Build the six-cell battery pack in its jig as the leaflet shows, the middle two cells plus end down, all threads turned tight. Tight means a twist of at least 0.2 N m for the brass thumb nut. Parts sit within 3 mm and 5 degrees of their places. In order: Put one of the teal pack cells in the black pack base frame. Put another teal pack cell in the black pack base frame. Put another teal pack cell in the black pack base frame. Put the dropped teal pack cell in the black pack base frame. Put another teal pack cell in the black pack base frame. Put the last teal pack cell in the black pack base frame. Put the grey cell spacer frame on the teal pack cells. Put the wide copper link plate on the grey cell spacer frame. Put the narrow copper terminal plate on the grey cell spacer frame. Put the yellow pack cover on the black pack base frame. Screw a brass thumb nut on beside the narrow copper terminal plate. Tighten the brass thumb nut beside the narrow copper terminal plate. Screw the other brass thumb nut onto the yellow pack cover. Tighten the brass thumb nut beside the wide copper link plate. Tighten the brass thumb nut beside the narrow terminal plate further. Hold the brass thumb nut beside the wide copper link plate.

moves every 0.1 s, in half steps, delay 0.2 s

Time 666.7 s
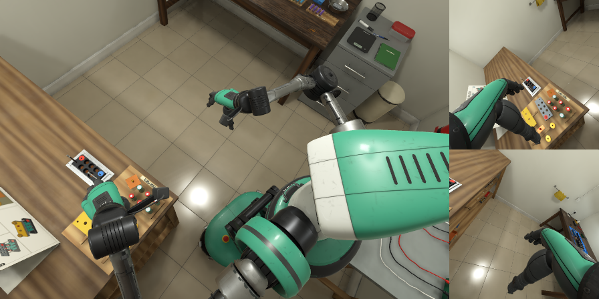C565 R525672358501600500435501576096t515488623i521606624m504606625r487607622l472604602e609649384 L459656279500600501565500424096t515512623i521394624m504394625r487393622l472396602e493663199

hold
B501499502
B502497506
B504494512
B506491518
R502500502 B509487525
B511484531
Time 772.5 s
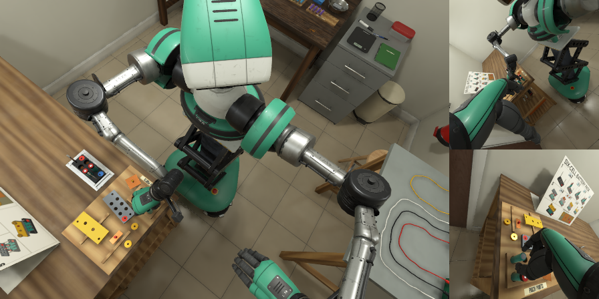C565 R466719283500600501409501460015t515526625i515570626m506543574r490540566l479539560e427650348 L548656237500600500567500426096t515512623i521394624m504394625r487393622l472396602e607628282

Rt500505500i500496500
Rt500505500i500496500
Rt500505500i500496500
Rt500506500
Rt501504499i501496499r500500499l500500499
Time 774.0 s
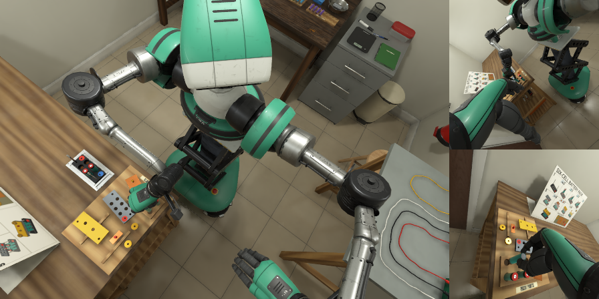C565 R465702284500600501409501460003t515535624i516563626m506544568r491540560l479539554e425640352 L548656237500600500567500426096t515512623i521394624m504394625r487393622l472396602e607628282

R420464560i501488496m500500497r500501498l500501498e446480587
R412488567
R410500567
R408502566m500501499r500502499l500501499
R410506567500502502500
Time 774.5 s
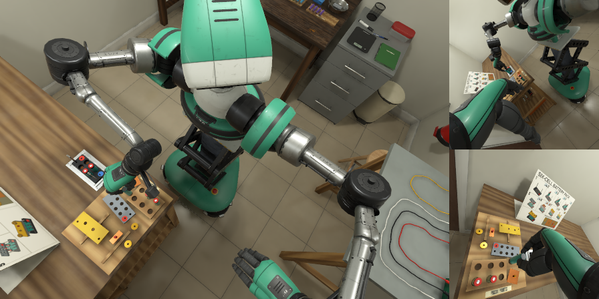C565 R448691296501600501409501460003t515535624i515562625m507544564r490540557l479540552e414634369 L548656237500600500567500426096t515512623i521394624m504394625r487393622l472396602e607628282

R410506567
R410504567
R410504567
R413506565502500502500
R417510562
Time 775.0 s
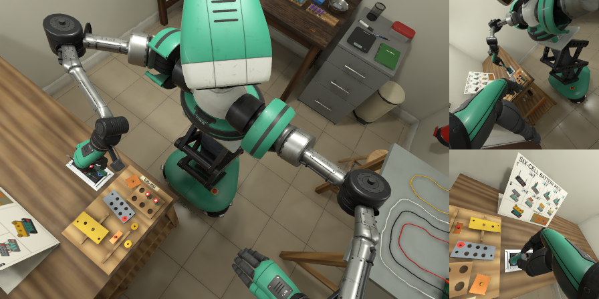C565 R422692315500600501408501460003t515535624i515562625m507545563r490542556l478541551e404641403 L547656237500600500567500426096t515512623i521394624m504394625r487393622l472396602e607628282

R431516552
R458528532
R484530512
R498518502
hold
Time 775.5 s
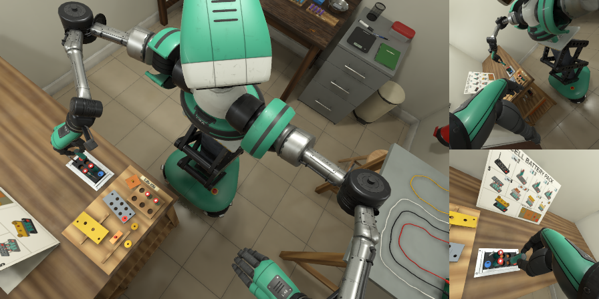C565 R405697327500600501408500460003t515535624i515562625m507545563r490542556l478541551e405647420 L547656237500600500567500426096t515512623i521394624m504394625r487393622l472396602e607628282

hold
hold
R497510495502500502500
R496524489503500505500
R497546491
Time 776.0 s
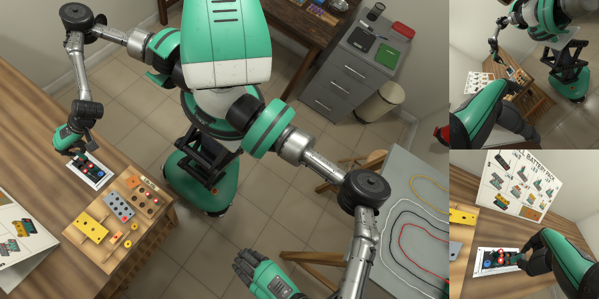C565 R405698327499600501408500460003t515535624i515562625m507545563r490542556l478541551e406647420 L547656237500600500567500426096t515512623i521394624m504394625r487393622l472396602e607628282

R499560496
R500560500
R500550502
R500538502
R500528500
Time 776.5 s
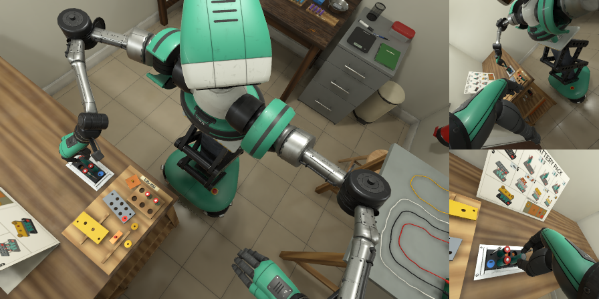C565 R404711326497600503408499460003t515535624i515562625m507545563r490542556l478541551e405650416 L547656237500600500567500426096t515512623i521394624m504394625r487393622l472396602e607628282

R502522500
R500518500
R500512500
hold
hold
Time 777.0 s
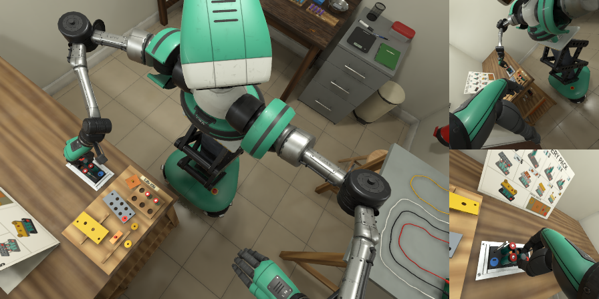C565 R404718326497600503408499460003t515535624i515562625m507545563r490542556l478541551e404652415 L547656237500600500567500426096t515512623i521394624m504394625r487393622l472396602e607628282

Rt500506498i501494498
Rt500499500i500499500
Ri500501500
Rt500499500i500502500
Rt500498500i500502500
Rt500497500i500503500
Rt500496500i500503500
Rt500495500i500501500m500500502r500500503l500500502
Rm500499507r500499504l500499503
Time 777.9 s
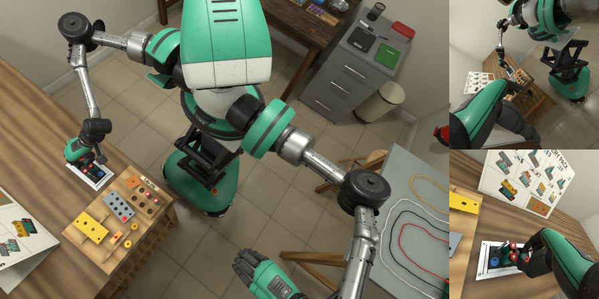C565 R404719326497600503408499460009t515532624i515566626m507545563r490542556l478541551e404653415 L547656237500600500567500426096t515512623i521394624m504394625r487393622l472396602e607628282

Rm500499509r500497505l501498506
R500492500r500499506l500499504
R500478500m500500505
R500456500r500501503l500500502
R502438502r500500502e503478509
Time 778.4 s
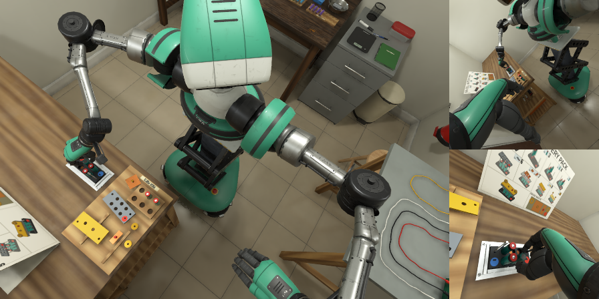C565 R404717326497600503408499460013t515527624i515567626m507543572r490540564l478540556e404652416 L547656237500600500567500426096t515512623i521394624m504394625r487393622l472396602e607628282

R502434502
R500446500l500500502
R500468500r500500501
R500486500l501500501
hold
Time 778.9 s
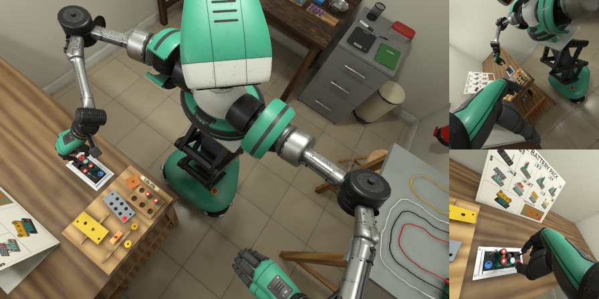C565 R404703326497600502408499460013t515527624i515567626m507543574r490540566l478539559e405648417 L548656237500600500567500426096t515512623i521394624m504394625r487393622l472396602e607628282

hold
R505498483504496503500t500497500i500502500
R510496461507492507500t500492500i500508500
R517496434514486512500t500486500i500513500
R522494412520482515500t501485500i500515500
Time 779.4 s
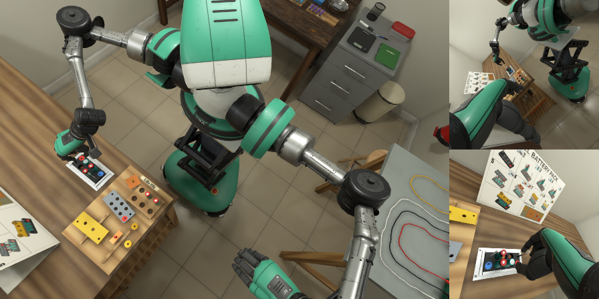C565 R405702322495600505409498458017t515525624i515569626m507543574r490541566l479539559e404647412 L547656237500600500567500426096t515512623i521394624m504394625r487393622l472396602e607628282

R527492395521478518500
R530492391523476518500t500494500
R532492390523476518500e535474368
R530492391523476520500
R530492391521476520500
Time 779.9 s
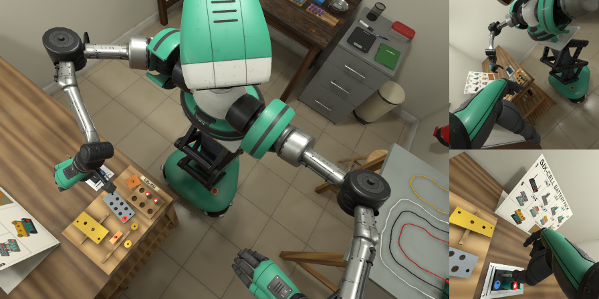C565 R411701300480596521419495442039t515510624i515584626m507543574r490541566l479539559e406642386 L547656237500600500567500426096t515512623i521394624m504394625r487393622l472396602e607628282

R529500393521476518500
R530512400520478517500
R532528412518480517500
R533546430516480515500
R531558448514482512500
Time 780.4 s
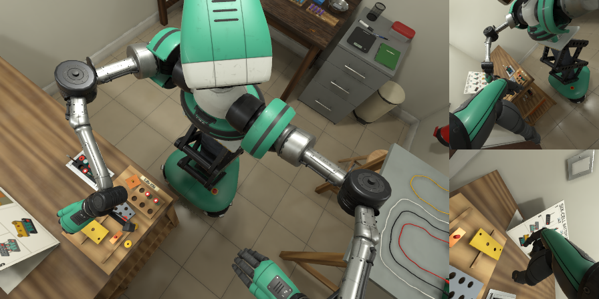C565 R418701273460585533433497426040t515509624i515584626m507543574r490541566l479539559e421640356 L547656237500600500567500426096t515512623i521394624m504394625r487393622l472396602e607628282

R526566464511486510500
R524568476507490509500
R519558485505492507500
R514544490503494505500
R507524495502496502500
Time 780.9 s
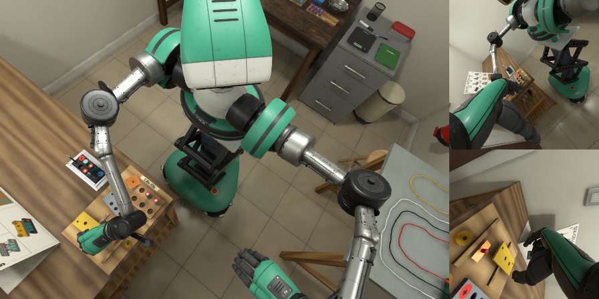C565 R426718262447577537443500418040t515509624i515584626m507543574r490541566l479539559e437651340 L547656237500600500567500426096t515512623i521394624m504394625r487393622l472396602e607628282

hold
R500500500
hold
R500502500
R500512500e498518502
R502524500e498532502
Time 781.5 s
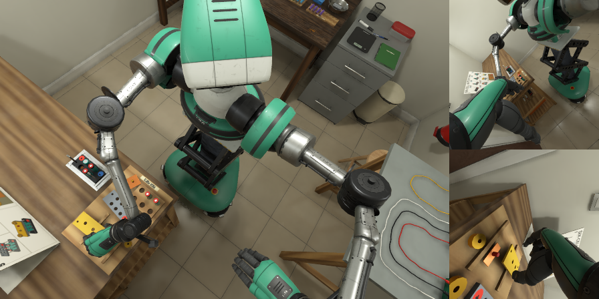C565 R427721261446576536445500417040t515509624i515584626m507543574r490541566l479539559e439653339 L547656237500600500567500426096t515512623i521394624m504394625r487393622l472396602e607628282

R502534500e502534498
R500536500e504534499
R500528498e504532501
R500520500e502524502
Re500512500
